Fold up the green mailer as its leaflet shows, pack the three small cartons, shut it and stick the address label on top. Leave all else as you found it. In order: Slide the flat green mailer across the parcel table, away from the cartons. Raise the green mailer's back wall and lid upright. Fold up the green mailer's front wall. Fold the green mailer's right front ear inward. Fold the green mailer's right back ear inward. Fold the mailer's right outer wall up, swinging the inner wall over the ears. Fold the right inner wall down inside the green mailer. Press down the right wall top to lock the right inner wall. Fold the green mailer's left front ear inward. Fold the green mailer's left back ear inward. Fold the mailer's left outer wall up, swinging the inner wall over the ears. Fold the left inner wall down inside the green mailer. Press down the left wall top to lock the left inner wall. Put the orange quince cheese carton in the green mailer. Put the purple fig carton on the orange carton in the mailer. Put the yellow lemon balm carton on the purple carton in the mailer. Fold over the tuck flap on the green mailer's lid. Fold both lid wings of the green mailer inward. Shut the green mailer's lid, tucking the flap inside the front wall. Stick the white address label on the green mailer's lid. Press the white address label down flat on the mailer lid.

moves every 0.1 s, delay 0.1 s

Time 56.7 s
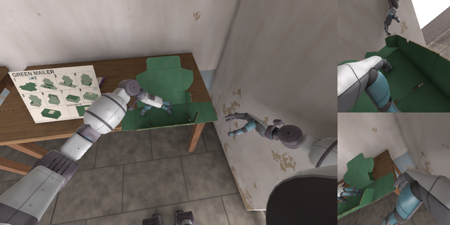C555 R582666343414551505521526594100t522498653i530618655m506619654e665582222 L480682378501600507400501492119t522527644i530358645m506358647e400630278

R500499500e501498501
R499501499e504492506
Re498504497 L499500501
Re491518488 L500500501t501500500
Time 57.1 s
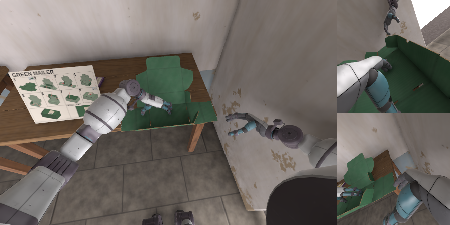C555 R582666344414551505521526594100t522498653i530618655m506619654e665583222 L480682377501600507400501492119t521527644i530358645m506357646e400629278

Re488524483
R501501498e486526482
Re483529480
Re480531481
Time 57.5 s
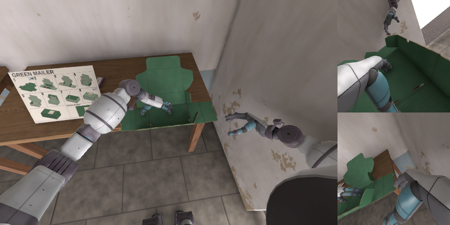C555 R582666343414551505521526594100t522498653i530618655m506619654e659593214 L480682377501600507400501492119t521527644i530358645m506357646e400629278

Re478532482
Re476533483
R501502499e475532484
Re472534486
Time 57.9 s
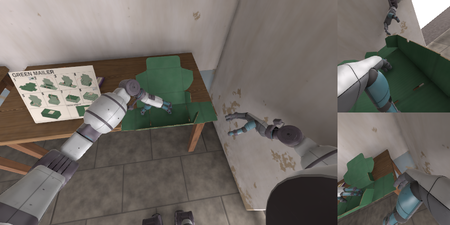C555 R582666344414551505521526594100t522498653i530618655m506619654e649607208 L480682378501600507400501492119t521527644i530358645m506357646e400629278

Re470534487
Re469533489
Re468532491
Re467531493
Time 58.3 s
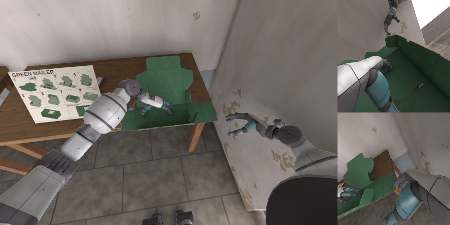C555 R582666344414551505521526594100t522498653i530618655m506619654e637620203 L480682378501600507400501492119t521527644i530358645m506357646e400629278

Re465531495
R500500500e465529497
Re464528499
Re468524501
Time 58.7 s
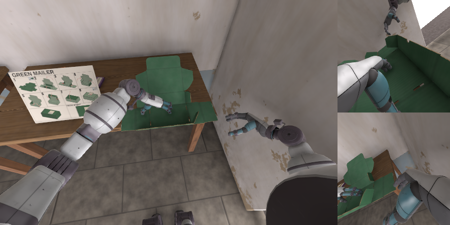C555 R582666344414551505521526594100t522498653i530618655m506619654e622632202 L480682378501600507400501492119t521527644i530358645m506357646e400629278

hold
hold
hold
R500501499
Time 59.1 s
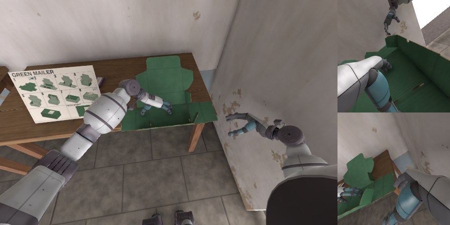C555 R582666344414551505521526594100t522498653i530618655m506619654e618635202 L480682378501600507400501492119t521527644i530358645m506357646e400629278

hold
hold
R501500501
R502500501 L502501501 B499501500
R503500502 L504501502 B499503500
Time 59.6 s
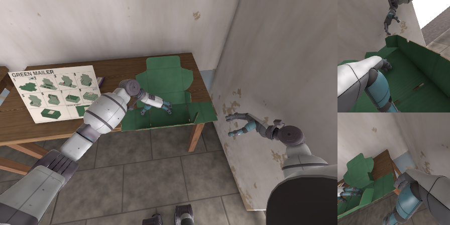C555 R583666344414551505521526594100t522498653i530618655m506619654e618635202 L480682378501600507400501492119t521527644i530358645m506357646e400629278

R504500502 L505500503 B498505500
R505500503 L505500503 B498507500
R506500504 L506500504 B497508500
R508500504 L508500504 B497509500
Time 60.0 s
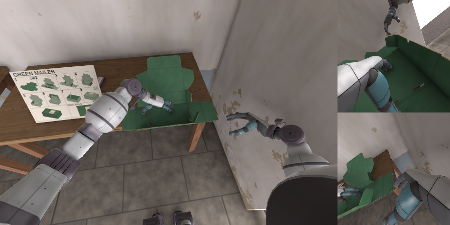C555 R584666345414551505521526594100t522498653i530618655m506619654e619635203 L482682379501600506400501492119t521527644i530358645m506357646e402629280

R510500505 L509500505 B496510500
R511500506 L510500506 B496511500
R511499507 L511500506 B496512500
R512499507 L512500506 B495513500
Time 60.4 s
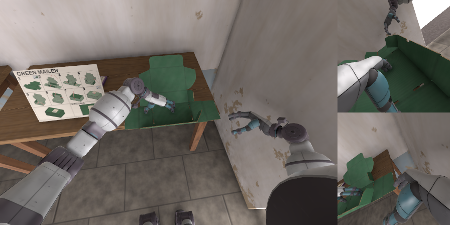C555 R588666347414551505521526594100t522498653i530618655m506619654e620635206 L486682381501600506400501492119t521527644i530358645m506357646e405629282

R513500507 L513501507 B495514500
R514501507 L514501507 B495515500
R514500507 L515500507 B495515500
R515500508 L514500508 B494516500
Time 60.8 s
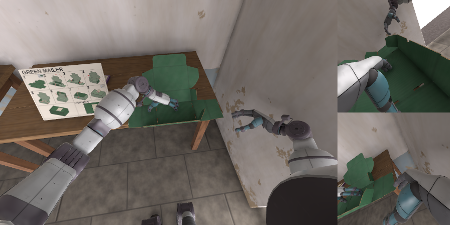C555 R594666350414551505521526594100t522498653i530618655m506619654e622634209 L491682384501600506400501492119t521527644i530358645m506357646e410629286

R515499508 L515500509 B494516500
R515500508 L516500508 B494517500
R515500508 L516500508 B493517500
R516500509 L516500509 B493517500
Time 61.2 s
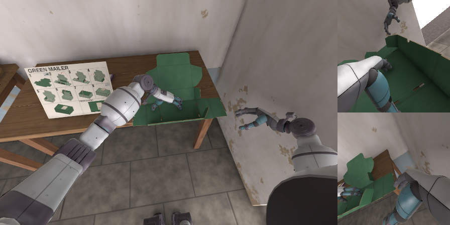C555 R600666353414551505521526594100t522498653i530618655m506619654e624633213 L497682387501600506400501492119t521527644i530358645m506357646e415628289

R516500509 L515500509 B494516500
R516500508 L515500508 B494516500
R515501508 L516501508 B494516500
R514500508 L515500508 B494516500
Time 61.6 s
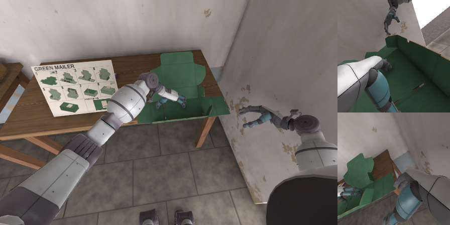C555 R607666356414551505521526594100t522498653i530618655m506619654e627632217 L504682391501600506400501492119t521527644i530358645m506357646e421627293

R514499508 L514500507 B495516500
R514500507 L513500507 B495515500
R513500507 L513500507 B495514500
R512500507 L512500507 B495513500
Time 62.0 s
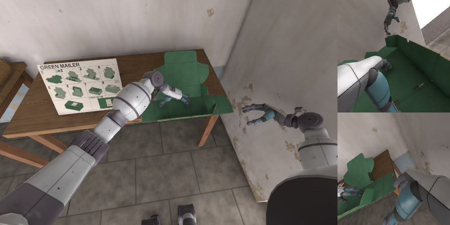C555 R612666360414551505521526594100t522498653i530618655m506619654e629631221 L510682394501600506400501492119t521527644i530358645m506357646e427625296

R511500506 L511500506 B495512500
R510501505 L511500505 B496511500
R509500505 L510500505 B496510500
R509500505 L508501505 B497509500
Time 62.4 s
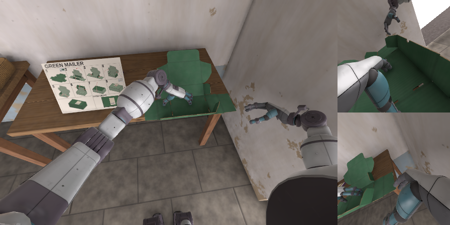C555 R617666362414551505521526594100t522498653i530618655m506619654e630630225 L514682396501600506400501492119t521527644i530358645m506357646e431624299

R507500504 L506501504 B497507500
R505500503 L506500503 B498506500
R504500502 L504500502 B498504500
R503500502 L503500501 B499503500
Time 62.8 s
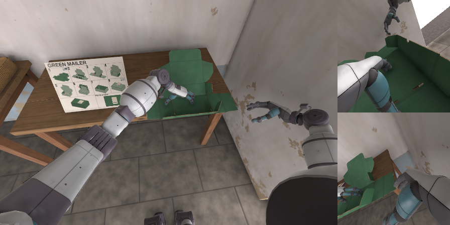C555 R619666364414551505521526594100t522498653i530618655m506619654e631630226 L517682398501600506400501492119t521527644i530358645m506357646e434623300

L501501501
hold
R500501500
hold
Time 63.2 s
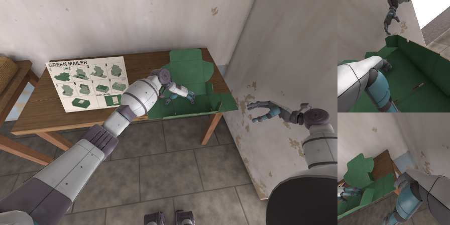C555 R620666364414551505521526594100t522498653i530618655m506619654e631630227 L517682398501600506400501492119t522527644i530358645m506357646e434623301

hold
hold
L500503500
L500506500
L500508500
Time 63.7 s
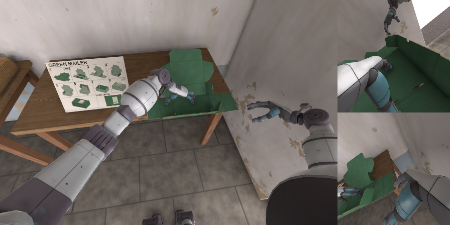C555 R620666364414551505521526594100t522498653i530618655m506619654e631630227 L517682398501600507400501492119t522527644i530358645m506357646e434623301

L500511500
hold
hold
hold
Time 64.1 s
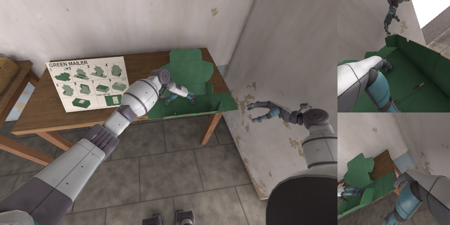C555 R620666364414551505521526594100t522498653i530618655m506619654e631630228 L517682399501600507400501492119t522527644i530358645m506357646e435623301

Lm500500501
Lm500499502
Re512490498 Lt499500500
Re523479496
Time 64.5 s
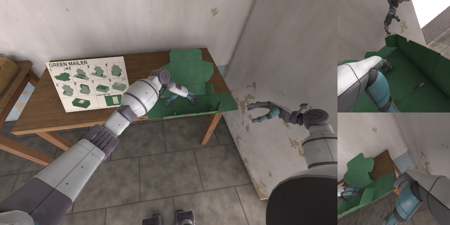C555 R620666364414551505521526594100t522498653i530618655m506619654e633629227 L517682399501600507400502492119t522527644i530358645m506357646e435623301

Re529472495
Re527472497
R501500502e526471498 Lt500499501
Re525471500
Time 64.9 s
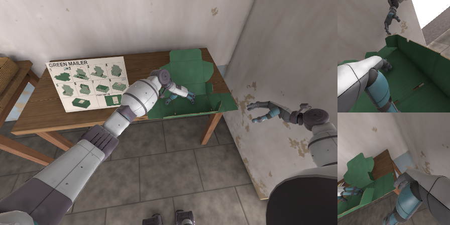C555 R620666364414551505521526594100t522498653i530618655m506619654e644617226 L517682399501600507400502491119t521528644i530358645m506357647e434623301

Re524471502
R500501502e522471503
Re521471505 Lm499498500
R498506502e512482503 Lt500498500
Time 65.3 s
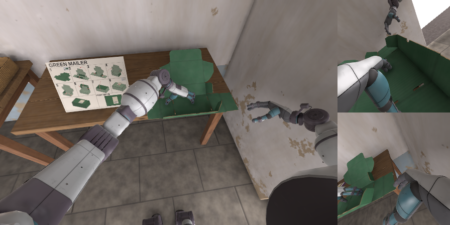C555 R620666364414551505521526594100t522498653i530618655m506619654e653605227 L517682399501600507400502491119t522528644i530358645m506358647e434623301

R493525499 Lm499497500
R487541497 L499511500
R484551496500500500500 Lt499498501
R483547500
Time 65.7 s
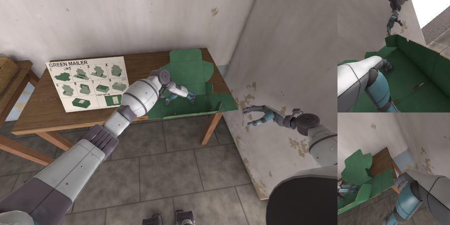C555 R615680363414551505521526594100t522498653i530618655m506619654e649612228 L517682399501600507400502492119t521527644i530358645m506356646e435623301

R482535511
R482520522 Lt500498501m500499501
R484503527
R488490524501500498500 Lm500500501
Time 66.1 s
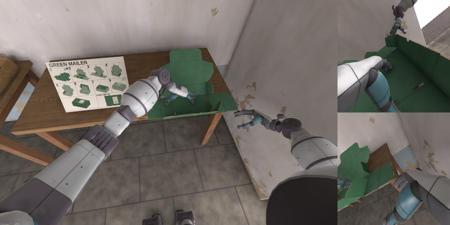C555 R608689369414551505520526594100t522498653i530618655m506619654e643619234 L517682399501600507400502491119t522527644i530358645m506356646e434623301

R491477514506500495500e510489500
R491470505511501491500e513485485
R489468500514501489500
R486470500515501488500 Lm499500501
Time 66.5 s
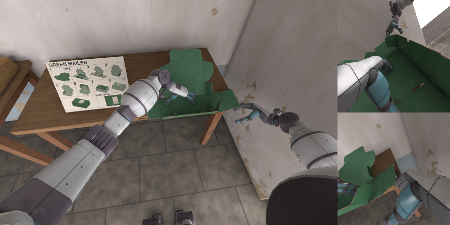C555 R604678373420559512523511597100t522498653i530618654m506619654e647614231 L517682399501600507400502492119t522527644i530358645m506356646e434623301

R483477501515501488500 Lt499497501
R481481503515500488500 Lm500501501
R480483503515500488500
R480485503516500488500
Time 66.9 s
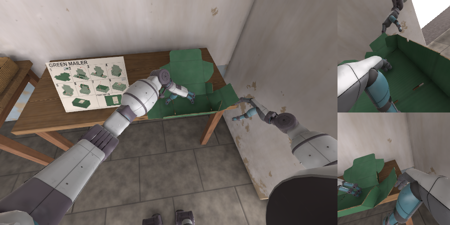C555 R598669373432568526524486596100t522498653i530618654m506619654e649611226 L517682399501600507400502492119t521527644i530358645m506356646e434623301

R479490501516501488500
R480495500515501488500
R480497499515500488500 Lm499502501
R481497499514501489500
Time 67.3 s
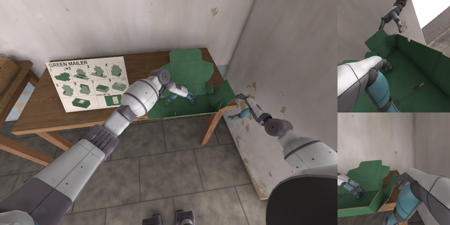C555 R589665374446571544519459589100t522498653i529619654m506619654e642619219 L517682399501600507400502491119t521527644i530358645m506356646e435623301

R483499498511504491500i501499501
R485500497508507494500
R486500497506509495500e433545477 Lm500503501
R487500497505510495500i501498500
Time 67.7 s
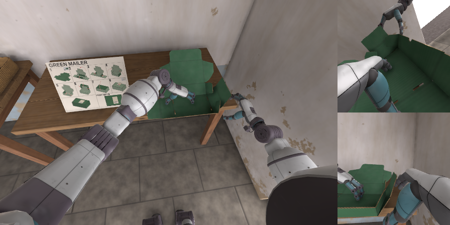C555 R584664373456570556523448582100t522498653i530619655m506619654e619637209 L517682399501600507400502492119t521527644i530358645m505356646e434623301

R487501497505511495500 Lt500497501
R486501498505512495500 Lm500503502
R482499502504512494500
R478498508502511493500
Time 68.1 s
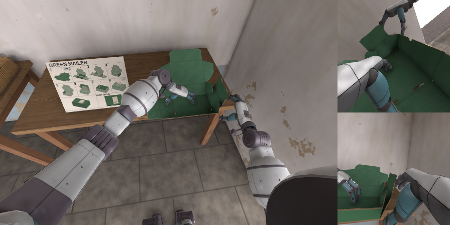C555 R579663373473568568532440573099t522498653i530618655m506619654e585651204 L517682399501600507400501492119t521527644i530358645m506356646e434623301

R477497516500510491500 Lm500504502
R477496522499507491500e437513524
R480495525499500492500e477507525
R484496525499494493500e517502523
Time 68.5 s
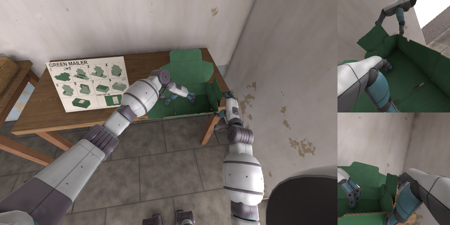C555 R572661380485571569530437571100t521497653i530618655m506619654e561657212 L518682399501600507400501492119t522527644i530358645m506355646e435623301

R488497519500487494500e554496517 Lm500505502
R490498513500483494500e580488513
R490500508499481494500e592480514
R489500508498481494500t502502501e591474520 Lm500505503
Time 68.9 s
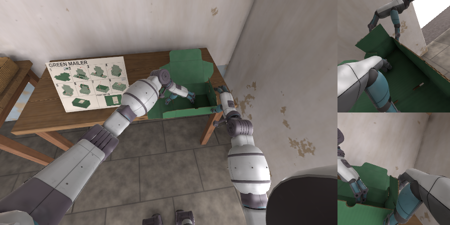C555 R566660385478573565509435576103t520495652i530618655m506619654e587653219 L517682399501600507400501492119t521527644i530358645m505356646e434623301

R489502507495482494500t502504501e582470526 Lt500497502
R488504507491484493500t503505502i501500500e571469532 Lm501505503
R488505508488486493500t503507502e557470537 Lm501505502
R489506509486488492500t504507502i501500500
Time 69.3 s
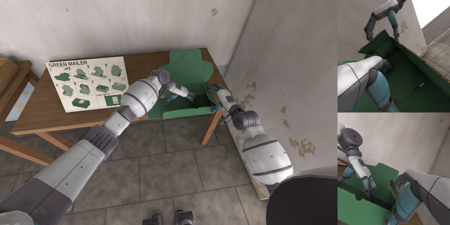C555 R562661386474582551486444582104t520494653i530618655m506619654e614642230 L517682399501600507400502491119t521528644i530358645m505357647e434623301

R491507509485489492500t502505501i500499500m500499500
R492508507485491493500t501507501i500496500m500498500
R496506505490495496500i500496501 Lt500495501
Rt500507501m500498500
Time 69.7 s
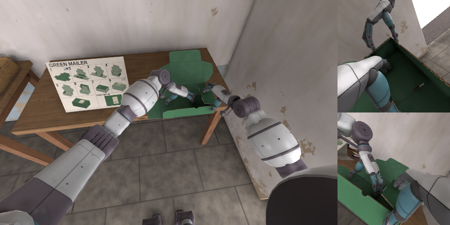C555 R559663388477591533471461587100t522496653i529616655m506617654e625634244 L517682399501600507400502491119t522528644i530358645m506357647e434623301

Ri500497501
Rm500498500 Lt500496502
L498507499i500501501
L492492499t500494503i500505503m501508504
L485476500498498499500t500491505i500508505m501511506
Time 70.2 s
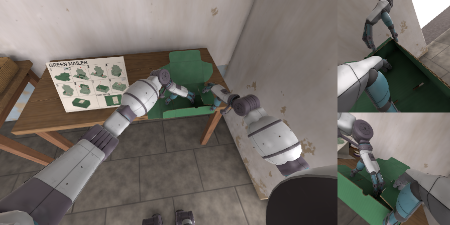C555 R559663387477592533471461588098t521497654i529615655m506617654e625634244 L517682398501600507400501491119t521526644i530358646m505356647e433623301

L481467504495494495500t501490506i500510506m500511506
L483471506491490491500i500510506m500511504
R499503499 L485482507489487489500i500510505m500511503
Rt500502500i500498500 L488488508489486489500t500495502i500511503m500510501
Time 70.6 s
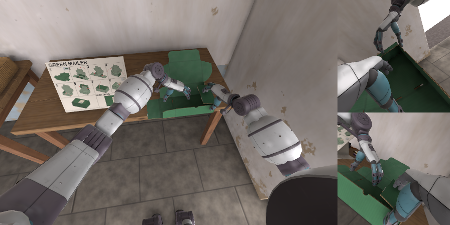C555 R559663388477592533471461588095t521500654i529615655m506616654e626634244 L510670400509600500402508481119t522516651i529368653m506371654e428622300

Rt500501500i500499500 L489492509489486489500t500493502i500511501m500510500
Rt500500499 L490494509489487489500t500491502i500510500m500510500
L490495509490487490500t500493501i500509499m500511500
L490495508490487490500t500493500i500509500m500511500
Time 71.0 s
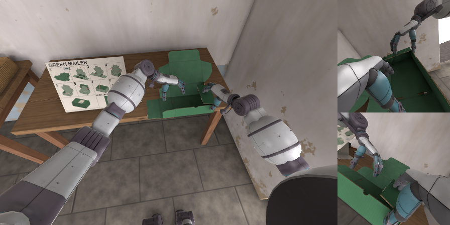C555 R559663388477592533471461588095t521500654i529615655m506616654e625634243 L506666402525596488410519461103t522507653i529383655m506384654e427624299

L490494508490486490500t500492500i500510500m500511500
Rm500499500 L490496508490486489500t500491500i501505500m500505500
L490496507490487489500t500490500i501504500m500504500
L490496507490487490500t500489500i500504500
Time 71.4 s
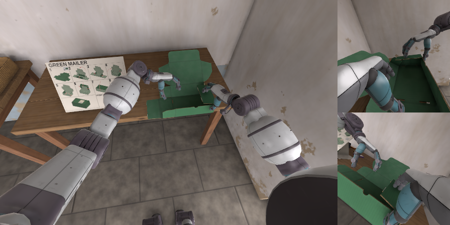C555 R559663388477592533471461588095t522500653i529615655m506616654e625634243 L503663406542589481423524442083t522497653i530393655m506395654e427626296

L490494508490487490500i500507500m500504500
L490495508490486490500t501478499i499517499m500509499
L490496507490486489500t499500500i500501500m500501500
L491496506490487489500t500497500i500499500m500499500
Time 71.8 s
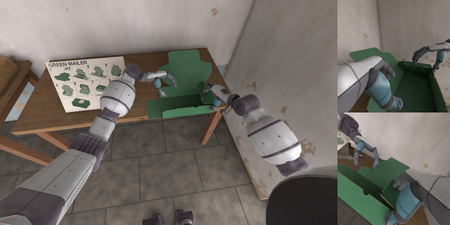C555 R559663388477592533471461588095t522500653i529615655m506616654e625634243 L500660409558579479439525425058t522481653i530404654m506401654e426629293

L490495507490487489500t499508500i500491500m500495500
L491495507490486490500i500496500m500498500
L491495507490486490500
L491496506490487490500
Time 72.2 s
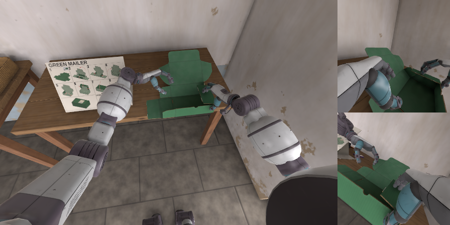C555 R559663387477592533471461588095t522500653i529615655m506616654e625634243 L496657412573566481458521412069t521486653i530397654m506397654e426632288

L491496506490487489500
Rt500499500i501502499m500502500 L491495506490486489500e490507488
Rt500500501i501498499m500499500 L491496506490486489500e484505488
Rt500499501i500502500m500502501 L490495506490486490500e480502490
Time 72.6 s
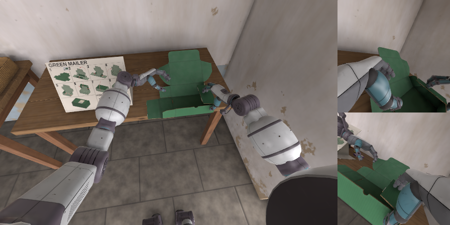C555 R559663387477592533471461588096t521499653i530616655m506617654e625634243 L493654414585551487478512403070t521487653i530397655m506397654e423635284

Rt500499500 L491495506490487490500e484503489
Ri500503501 L491497506490487489500e490505488
Ri500502500m500501500 L494499504492489491500e498506490
Rt500499500 Le501504494
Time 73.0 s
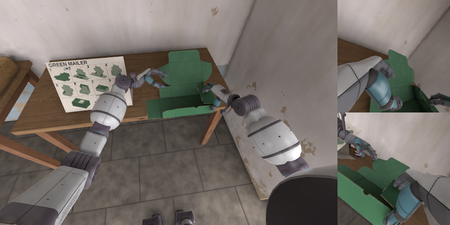C555 R559663387477592533471461588099t521499653i530618655m506618655e625634243 L490652417593537498497500400070t521487653i530397655m506397654e419636279

hold
hold
hold
Ri500499500
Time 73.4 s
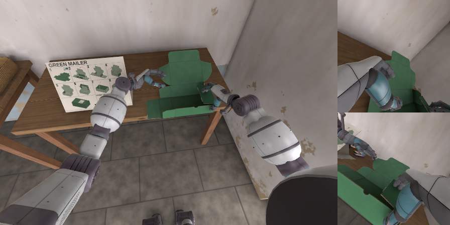C555 R559664387477592533471461588101t521498653i530619655m506619654e625634243 L489651418594535500500498400070t521487653i530397655m506397654e419637279

R500500500500500500500
Rm500499500
Ri501499500
hold
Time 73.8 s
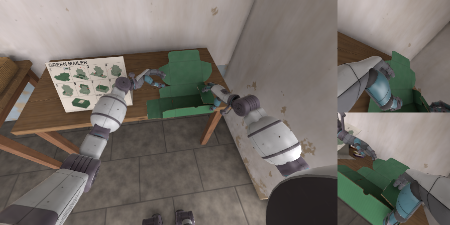C555 R559663387477591533471461587101t521498653i530619655m506619654e625634243 L489651417594535500500499400070t521487653i530397655m506397654e419637279

hold
R500502500i500499500 L497500503496495496500
L495500505493491493500e495503494
R500502500499499499500 L494501506491489491500e493503492
R500502500498499499500i500498500 L493500506491488491500e491501493
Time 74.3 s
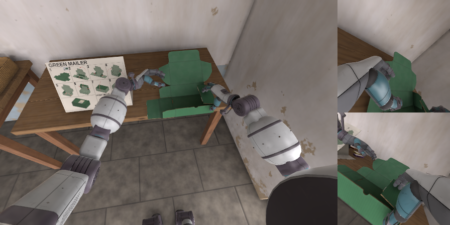C555 R559664387477591533471461587101t521498653i530619654m506619654e625634243 L488651419595529505508492401070t521487653i530397655m506397654e417637277

Ri500498500m500498501 L493501507490487490500e496503492
L494503508490487490500
L495508508490487490500
R500502500 L495510509490487490500
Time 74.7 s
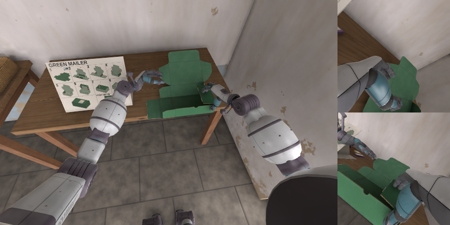C555 R559664387477592532470462588100t521498653i530617654m506619655e626634244 L486651423597518519523476406070t521487653i530397655m506397654e418639274

Ri500501500 L496514510490486489500e503503496
Rm500497500 L496518511490486489500e502501499
L496521512490486490500e502500501
L499522513490486490500e513503501
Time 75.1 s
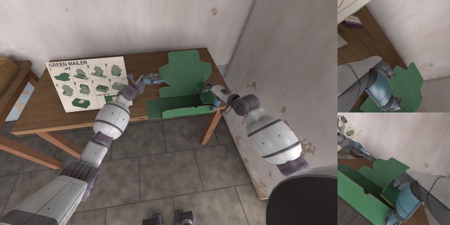C555 R559664387477592532470462588100t521498653i530618654m505619655e626634244 L483657428593507535535459416070t521487653i530397655m506397654e419640274

L502523513490487490500
L508520513490488491500
Rm501497500 L522513510494492494500
L536505507497496498500
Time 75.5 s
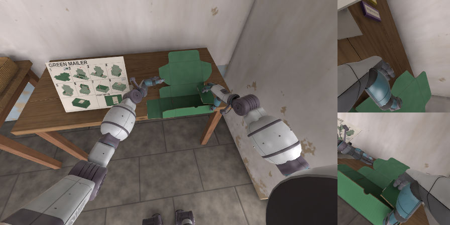C555 R559664387477592532470462588100t521498653i530618654m505619655e626634244 L485664433586500550542443429070t521487653i530397655m506397654e431642274

L542500505
L541497504
L527494499
L511490494
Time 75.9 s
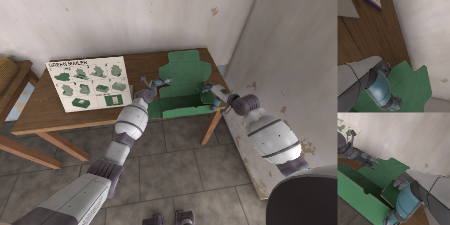C555 R559664387477592532470462588100t521498653i530618654m506619654e626634244 L501665435586500552542442430070t521487653i530397655m506397654e444643275

Rm500496500 L500487491501500501500
L500486490501502501500
L500486491502505503500e475500499
L500486491504508505500e457494506
